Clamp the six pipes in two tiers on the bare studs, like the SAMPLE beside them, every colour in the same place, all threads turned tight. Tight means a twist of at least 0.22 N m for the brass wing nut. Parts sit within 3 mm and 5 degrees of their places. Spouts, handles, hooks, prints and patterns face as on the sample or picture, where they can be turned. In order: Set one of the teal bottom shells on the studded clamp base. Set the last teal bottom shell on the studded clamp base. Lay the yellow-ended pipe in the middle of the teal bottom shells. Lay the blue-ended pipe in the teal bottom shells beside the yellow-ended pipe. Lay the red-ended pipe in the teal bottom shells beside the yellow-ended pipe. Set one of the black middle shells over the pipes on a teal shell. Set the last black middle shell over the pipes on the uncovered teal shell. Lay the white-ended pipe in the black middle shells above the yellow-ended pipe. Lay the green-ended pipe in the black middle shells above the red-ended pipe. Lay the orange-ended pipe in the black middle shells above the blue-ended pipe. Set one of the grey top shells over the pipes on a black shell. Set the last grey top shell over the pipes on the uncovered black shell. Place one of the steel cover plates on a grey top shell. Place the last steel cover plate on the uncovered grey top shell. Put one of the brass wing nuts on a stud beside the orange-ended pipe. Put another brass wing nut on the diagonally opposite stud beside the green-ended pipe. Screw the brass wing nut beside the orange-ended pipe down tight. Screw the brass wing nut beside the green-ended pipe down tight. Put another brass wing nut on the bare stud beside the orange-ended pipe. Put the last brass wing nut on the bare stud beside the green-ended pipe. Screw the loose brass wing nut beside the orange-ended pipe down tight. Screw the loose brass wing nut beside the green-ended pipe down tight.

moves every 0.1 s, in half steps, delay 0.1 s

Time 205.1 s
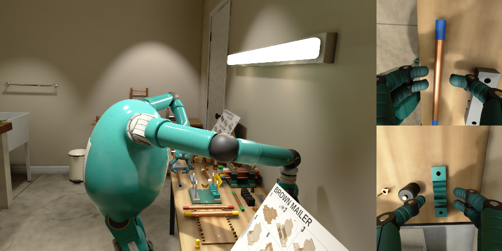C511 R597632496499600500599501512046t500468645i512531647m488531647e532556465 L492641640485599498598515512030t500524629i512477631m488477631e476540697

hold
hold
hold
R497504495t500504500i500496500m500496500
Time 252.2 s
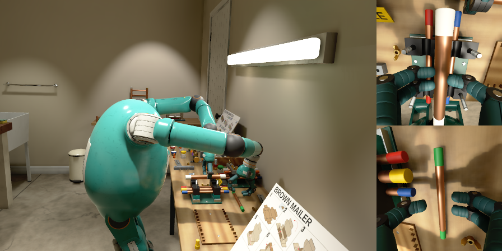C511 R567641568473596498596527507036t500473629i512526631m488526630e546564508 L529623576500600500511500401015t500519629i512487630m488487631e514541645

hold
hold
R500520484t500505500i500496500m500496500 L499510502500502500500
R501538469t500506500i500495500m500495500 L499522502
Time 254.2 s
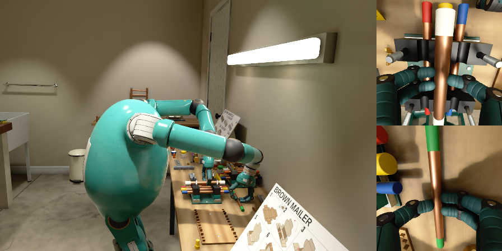C511 R566648563472596498596528507009t500484629i512510630m488510630e545568505 L529631577500600500510500401015t500519629i512487630m488487631e515546645

Rt500509495i500494497m500494497 L500498500t500501500i500499500m500499500
Ri500493496 Lt500502500i500498500m500498500
Lt500504500i500496500m500497500
R502494500t500510494i500492496m500492496 L500498500t500505500i500495500m500496500
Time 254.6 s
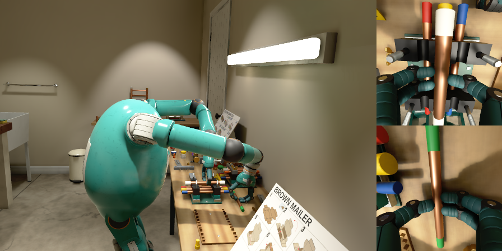C511 R566648563472596498596528507009t500484630i512510631m488510630e545568505 L529630577500600500510500401019t500521630i512485631m488486631e515545645

R502482500 L500496500t500505500i500492500m500492500
R502458501 L500480500t500502500i500494500
R500434502500498500500 L499464502t500499500
R493406504501488498500e507444488 L501450512
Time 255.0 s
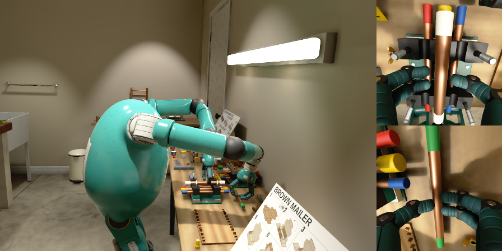C511 R566644563472596498596528507009t500484630i512510631m488510631e546566504 L529628577500600500510500401029t500526630i512479631m488479631e515544645

R485390508499476496500e506434492 L501444529500494498500e487456530
R476398512497458495500e506440507 L501456564499482496500
R467416516497440495500e503450520 L502474596499470496500
R458438520495432495500e503460528 L503494616501460494500
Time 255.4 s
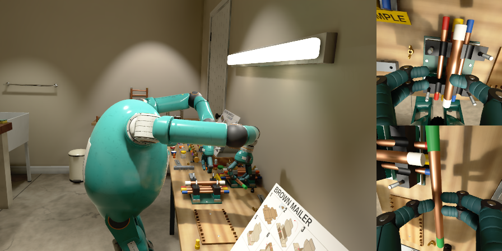C511 R563620565477597491592524530009t500484630i512510631m488510631e547554503 L529617587502600500519500402030t500524630i512477631m488477631e511536653

R452452524493430496500 L502504623500452492500
R444474525490432500500 L500514623498444490500
R443484528488432503500 L502516623497440488500
R441498528487432505500 L503518625495438489500
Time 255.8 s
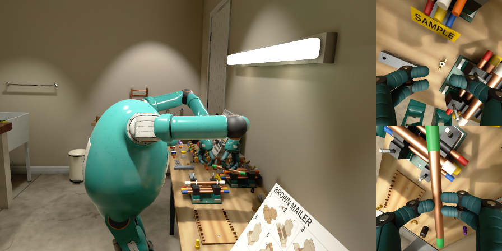C511 R552611570488596476565526571009t500484630i512510631m488510631e547547510 L530618613509600501555495417030t500524630i512477631m488477631e499534675

R438508531485434508500e494484569 L503518625493436489500e418502577
R436518532482436510500e490478578 L502518623493436487500e415502567
R434522532482436510500e483480586 L500518621493436487500e413506560
R432534533480440513500e480494587 L500520623491440488500e415508551
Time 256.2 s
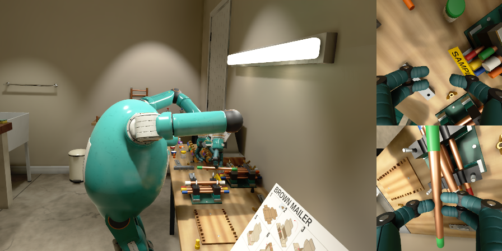C511 R538613577498592461521538590009t500484630i512510631m488510631e546544525 L531622640518598501587485452030t500524630i512477631m488477631e481535692

R435542530482450512500e476512582 L502520623489444488500
R454546521490470509500 L502528621489448490500
R476540512 L503532616491454490500
R491526504 L502544604492464492500
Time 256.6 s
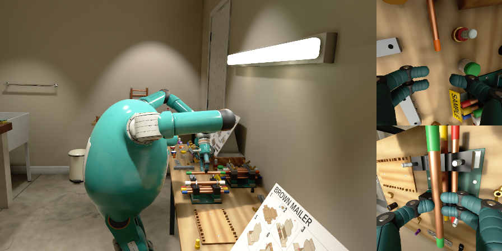C511 R527622582506588452490548587009t500484630i512510631m488510631e542546542 L531627667525597502597475493030t500524630i512477631m488477631e463537702

R498508500 L502552586495474495500
L501550555497486497500
L502540524500496498500
L501522506
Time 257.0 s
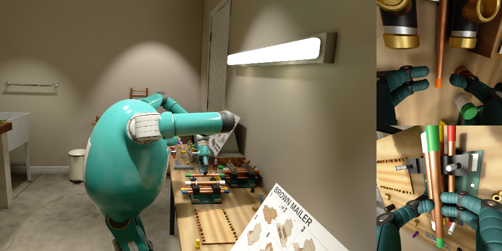C511 R526624582506588453490548587009t500484630i512510631m488510631e541548543 L532637683528596502596472510030t500524630i512477631m488477631e457541704

L500508500
hold
hold
hold
R498512500
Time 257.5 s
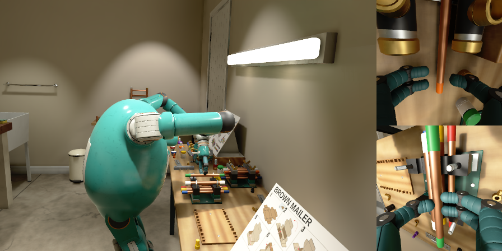C511 R526624582505588453490548587009t500484630i512510631m488510631e541548543 L532640684528596503595472510030t500524630i512477631m488477631e457543704

R496524499498498500500
R496528499
R498524500
R500518500
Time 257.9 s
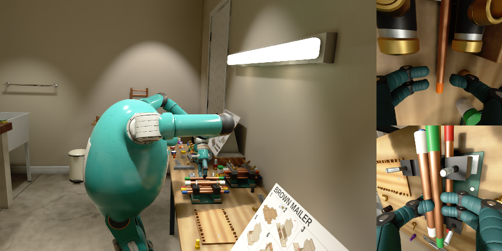C511 R525629582506588452489548587009t500484630i512510631m488510631e541551544 L532640683528596503595472510030t500524630i512477631m488477631e457543704

R500514500
R500508500
R500504500
hold
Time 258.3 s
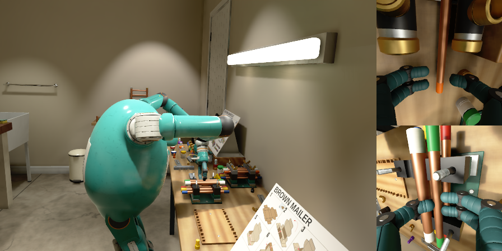C511 R525632582506588452489548587009t500484630i512510631m488510631e541553544 L532640683528596503595472510030t500524630i512477631m488477631e457543704

hold
Rt500508496i500494497m500494497 L504516501t500494500i500504500m500505500
Rt500503499i500498499m500498499 L511530504500498502500t500493500i500505500e523512494
R500498502t500499500i500501500m500501500 L511530502i500505500m500506500e523512494
Rt500498500i500502500m500502500 L508520500i500505500m500506500e514510497
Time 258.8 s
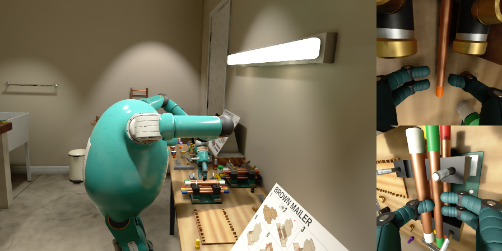C511 R525632582506588452489548587009t500484630i512510631m488510631e541553544 L533642684528596503595472510025t500521630i512479631m488479631e460544704

Rt500496500i500504500m500504500 L502512501t500498500i500505500m500506500
R499496502t500495500i500505500m500505500 Lt500498500i500505500m500506500
R498484509t500498500i500506500m500506500 Lt500497500i500505500m500506500
R499468515t500500499 Lt500496500i500505500m500506500
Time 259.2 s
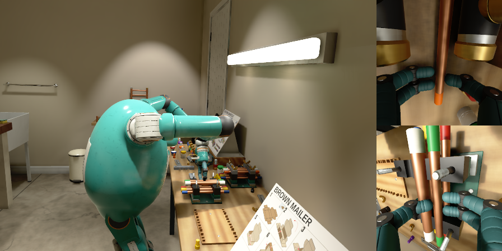C511 R525631582506588452489548587015t500481630i512513631m488513631e541553545 L534646684527596503596473511013t500516630i512485631m488487631e462546703

R502450510 Lt500501500i500505500m500501500
R511434502500498502500 Li500505500m500500499
R539420491507480513500e512436462 Lt500497498i500501499m500503498
R568414482514458523500e514418439 Lt500492496i500503498m500506497
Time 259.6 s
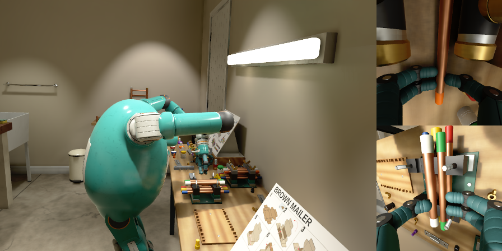C511 R526621584506588452489548587020t500481629i512518631m488517631e541547544 L534646684527596503596473511010t500517631i512490631m488489632e462546703

R583428478517444529500e517440422 L502500491t500489494i500505496m500508496
R589450477520438530500e516476418 L501500479m500508496
R591466476521436528500e514496421 L503500460t500490494i500507496m500509496
R589474477522434524500e510502428 L504500446
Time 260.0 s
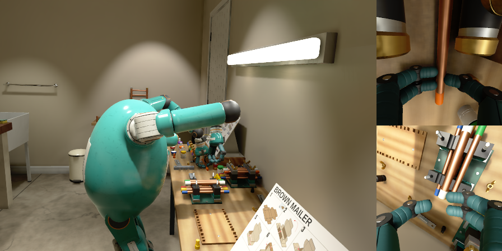C511 R543606580504594466448531580020t500481629i512518631m488518631e544535528 L534646682527596503596473511009t500515630i512490631m488490631e462546703

R589484477521430520500e510508436 L502500438
R591486476523430517500e505510443 L501500436
R595490475522430515500e505516450 L499502436
R601494474523430511500 L500498438
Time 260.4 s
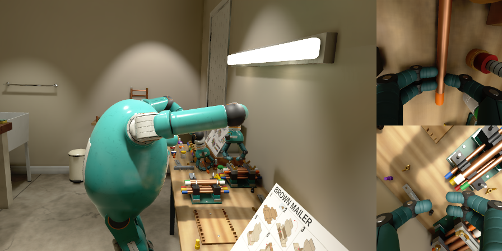C511 R560602576502598481415512552020t500481629i512518631m488518631e546536514 L534646671527596503596473511008t500515630i512490631m488490631e468548701

R603514474520438508500 L498502449
R597522477517450502500 L499500463
R566534484510472500500 L500502482
R533538492502490500500 L499500494
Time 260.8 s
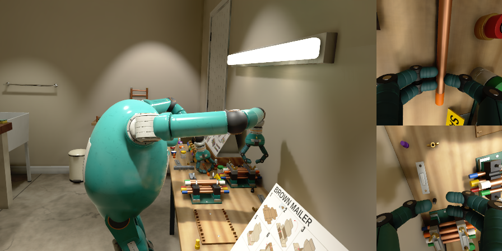C511 R585603570499600499400499504020t500481629i512518631m488518631e547542508 L534646658527596503596473511008t500515630i512490631m488490631e472550699

R510524500
hold
R500500500
hold
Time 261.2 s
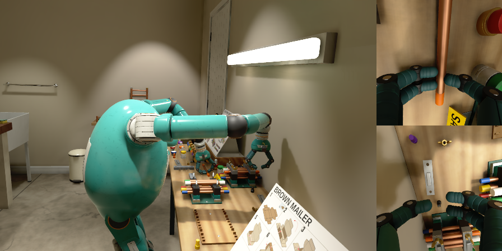C511 R589608569499600499400499499020t500481629i512518631m488518631e547546509 L534646657527596503596473511008t500515630i512490631m488490631e473550699

Lt500492495i500505497m500507496
Lt500497499i500502499m500502499
L500498500t500501500i500499500m500499500
Lt500502500i500498500m500498500
Lt500504500i500496500m500496500
Lt500505500i500495500m500495500
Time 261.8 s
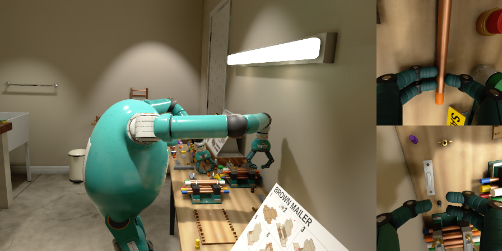C511 R589608569500600499400500500020t500481629i512518631m488518631e547545509 L534646657527596503596473511009t500516630i512489631m488489631e473550699

L498496500t500509501i500489500m500488500
L496484499t500506500
L492472502t500503499m500493499
L494468518500500508500
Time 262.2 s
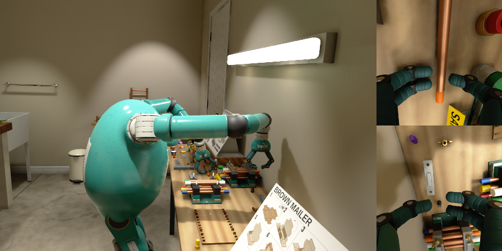C511 R589608569500600499400500500020t500481629i512518631m488518631e547546509 L534644657527596503596473511027t500524631i512480631m488480631e472549699

L496472536498500519500e494468499
L497482556497500531500e503474495
L497492564497500538500e513488493
L495508550495500530500e513504495
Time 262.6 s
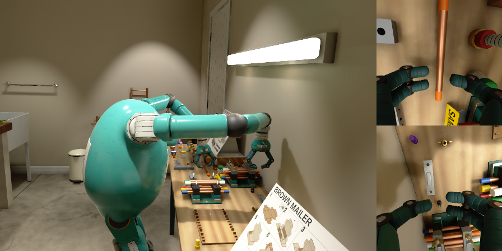C511 R589608569500600499400500500020t500481629i512518631m488518631e547545509 L532638665514599502598486511030t500524630i512477631m488477630e471543699

R500500500 L497514531497500515500e508508498
L498510517
hold
L500500500500500500500
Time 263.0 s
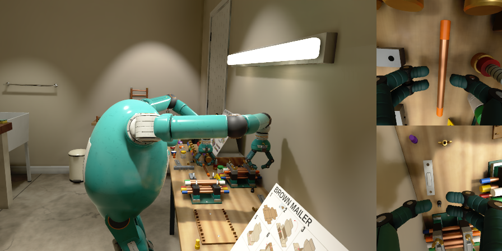C511 R589608569500600499400500500020t500481629i512518631m488518631e547546509 L531641673500600500599500511030t500524630i512477631m488477630e473544699

hold
hold
L504500499t500494500i500505500m500504500
L509502496500498500500m500505500
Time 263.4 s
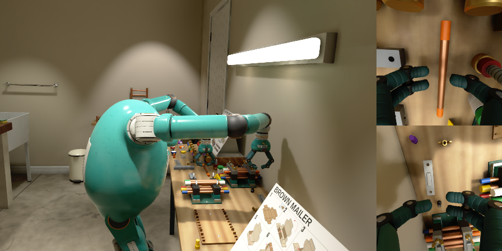C511 R589608569500600499400500500020t500481629i512518631m488518631e547546509 L531641673500600500599500511030t500524630i512477631m488477630e473545699

L508514484t500494500i500505500
L506526474i500505500m500505500
L502528481t500498500i500505500m500505500
L502522491t500498500i500505500m500505500
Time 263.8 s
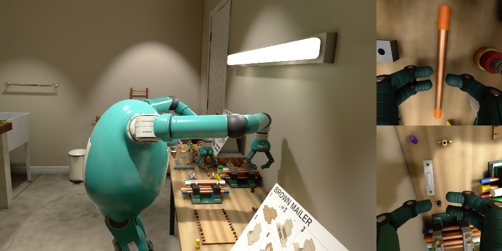C511 R589608569500600499400500500020t500481629i512518631m488518631e547546509 L533644669500600500599500512018t500518630i512483631m488482630e476547697

Lt500497500i500505500m500505500
Lt500496500i500505500m500505500
Lt500496500i500505500m500505500
Lt500500499i500501499m500501500
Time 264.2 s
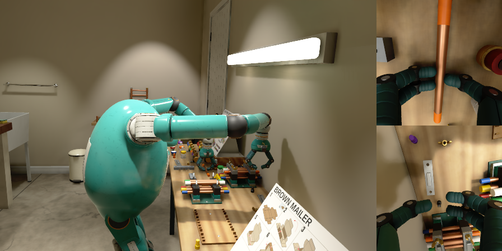C511 R589608569500600499400500499020t500481629i512518631m488518631e547546509 L533646668500600500599500512009t500515630i512488632m488488631e477548697

Lt500498497i500503497m500502498
Lt500494495i500505496m500504497
L500492500t500491495i500507496m500506496
L500480498
L501460494t500491495i500507497m500507497
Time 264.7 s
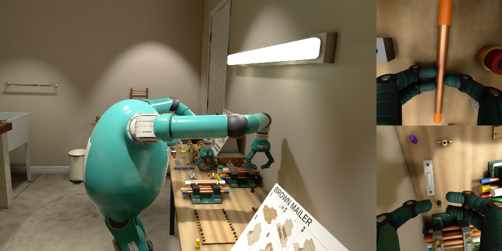C511 R589608569500600499400500500020t500481629i512518631m488518631e547546509 L533646668500600500599500512009t500515629i512489630m488489630e477548697

L501442485500504500500i500508497
L499426459504516501500t500491495
L497420429511530502500m500507496e524454478
L497430402514544505500e549458462
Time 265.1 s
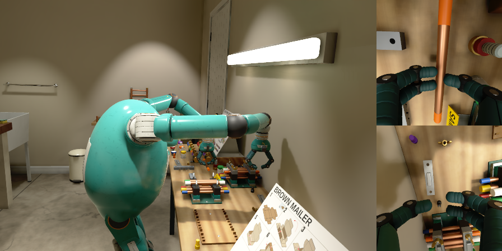C511 R589608569500600499400500500020t500481629i512518631m488518631e547546509 L533636666500600501600500509009t500515630i512489631m488489631e475542697

L496444386516552507500
L494460380517558510500
L496466378519562512500
L494472378518564516500
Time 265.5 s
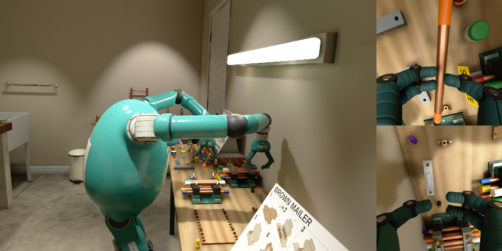C511 R589609569499600499400499500020t500481629i512518631m488518631e547546509 L532622644499599512597504475009t500515630i512489631m488489631e489535686

L494472378519566518500e582482386
L496472378517564521500e573484374
L496474378518562523500e561492368
L493476376516560523500e550498363
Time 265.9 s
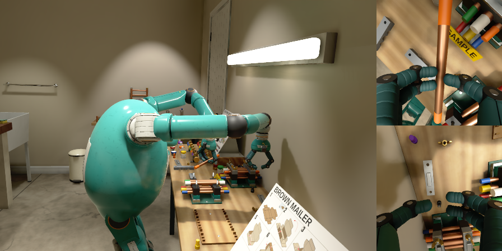C511 R589608569500600499400500500020t500481629i512518631m488518631e547545509 L530615614496595530568524430009t500515630i512489631m488489631e507532661

L493480374514556525500
L493488374514550523500
L493502376511542520500
L494530397508530515500
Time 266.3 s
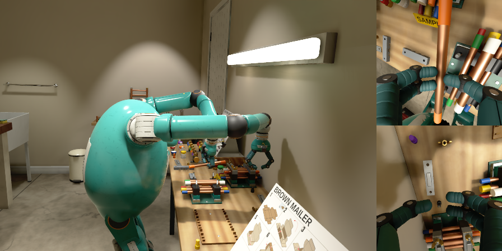C511 R589608569500600499400500500020t500481629i512518631m488518631e547546509 L529610587495590543527543414009t500515630i512489631m488489631e515533630

L494550423504518509500
L497552460
L498544484
L501526498
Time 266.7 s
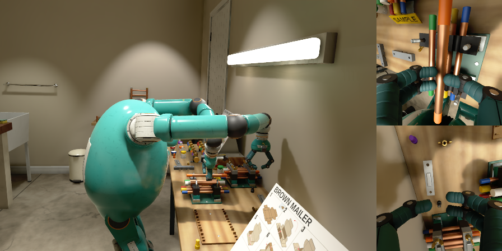C511 R589608569500600499400500500020t500481629i512518631m488518631e547546509 L527619570494587548510548413009t500515630i512489631m488489631e515542610

hold
L500500500
hold
L500502500
L498512499500502500500
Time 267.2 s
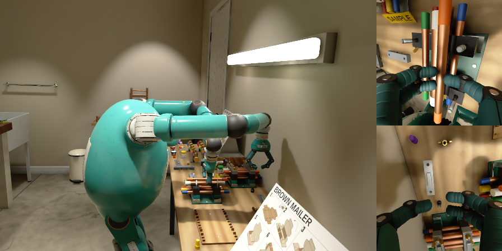C511 R589608569500600499400500500020t500481629i512518631m488518631e547546509 L528622570495588548511548413009t500515630i512489631m488489631e515544610

L496522499
L496526499
L498526499
L500522498
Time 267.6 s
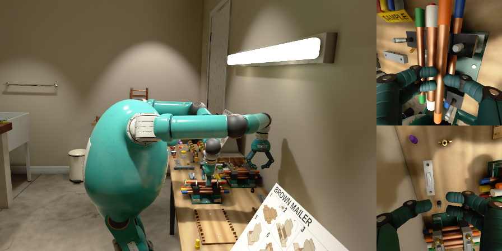C511 R589608569500600499400500500020t500481629i512518631m488518631e547546509 L527626570495588548510548413009t500515630i512489631m488489631e515547609

L500514500
L500508500
L500504500
hold
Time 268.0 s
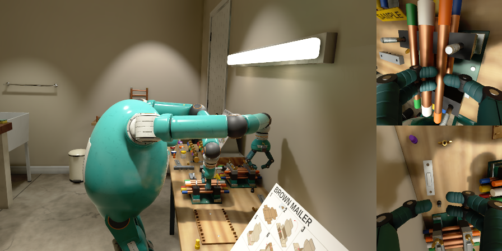C511 R589608569500600499400500500020t500481629i512518631m488518631e547546509 L527630569495588548510548413009t500515630i512489631m488489631e515549608

hold
R504516499t500501500 Lt500495497i500504498m500504498
R508538500 Lt500500501i500501500m500501500
R514570499 L500500498t500502500i500498500m500498500
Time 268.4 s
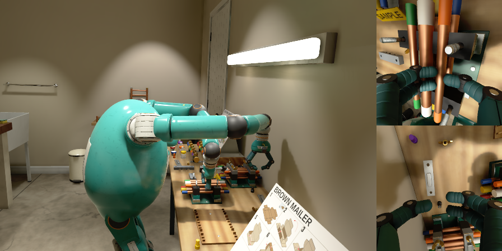C511 R590611569500600499400500499020t500481629i512518631m488518631e547546509 L527630569495588548510548413009t500515630i512489631m488489631e515549608

R520594497502500500500 Lt500503500i500497500m500497500
R520608499 Lt500504500i500496500m500495500
R520608499 L501496498t500507500i500490500m500491500
R514586499 L500482492t500514500i500484500m500484500
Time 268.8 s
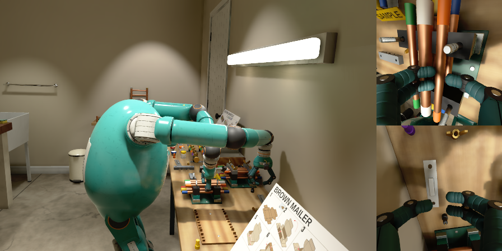C511 R594632569499600500400499499019t500482629i512518631m488518631e547557513 L527630569495588548510548413015t500518630i512486631m488486631e515549608

R510556498 L501468487t500513500i500484500m500485500
R504526499 L500458498499502502500i500489499
R500510500 L495452515497508505500
L489452548489526513500
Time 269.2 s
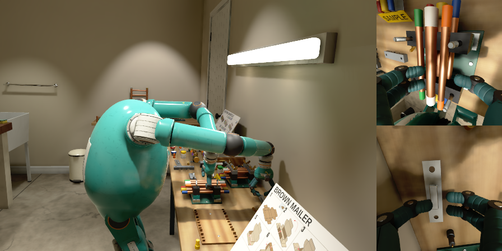C511 R596642568500600500400500499019t500482629i512518631m488518631e546565517 L527623568495588547508547412044t500531630i512470631m488470631e515545608

L483458576482544521500
L481470587479556524500
L481484583477560524500
L481492576476562522500
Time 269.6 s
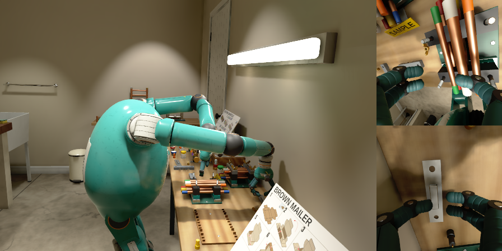C511 R596642568500600500400500499019t500482629i512518631m488518631e546565516 L523615584497593536470534411046t500532630i512469630m488469631e516537629

L483494574477564518500
L482498572477564516500
L482504572477564514500
L483512576478566511500
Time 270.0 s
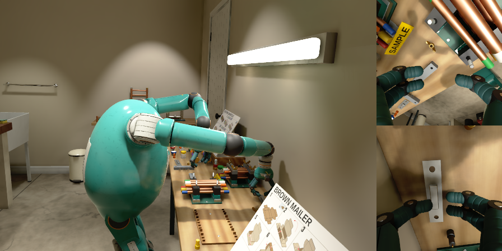C511 R596642568500600500400500499019t500482629i512518631m488518631e546565516 L519614600498598520428513431046t500532630i512469630m488469631e510537656

L481522576479566507500e435512606
L480540579479566505500e425520600
L481560576480562503500
L486582561488542501500
